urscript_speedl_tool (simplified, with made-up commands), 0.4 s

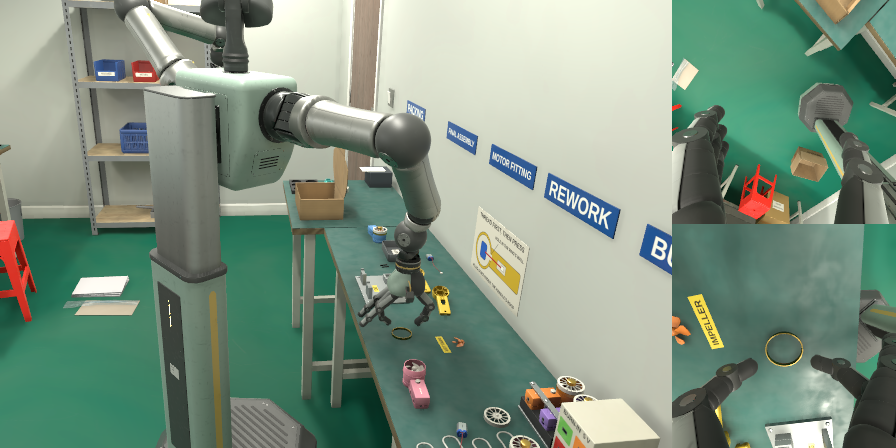R 193 692 1160, 0 100 0, -100 0 -4, 57, tips 0 -38 135, 23 102 129, 0 36 137, -23 102 129. L -388 352 1910, 0 100 0, 71 0 -71, 126, tips 0 76 145, 23 -74 147, 0 -74 147, -23 -74 147. Base. Camera 727, 1 35 94, 100 -4 0

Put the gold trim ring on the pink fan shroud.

right: speedl(in_tool([-0.001, 0.002, 0.056, 0.00, 0.00, 0.00]), a=5)
right: rq_move(141)
right: set_thumb([0.000, 0.000, 0.000])
right: set_index([0.000, 0.000, 0.000])
right: set_middle([0.000, 0.000, 0.000])
right: set_ring([0.000, 0.000, 0.000])
left: speedl(in_tool([0.000, 0.000, 0.000, 0.00, 0.00, 0.00]), a=5)
left: rq_move(0)
left: set_thumb([0.000, 0.000, 0.000])
left: set_index([0.000, 0.000, 0.000])
left: set_middle([0.000, 0.000, 0.000])
left: set_ring([0.000, 0.000, 0.000])
set_base([0.000, 0.000, 0.000])
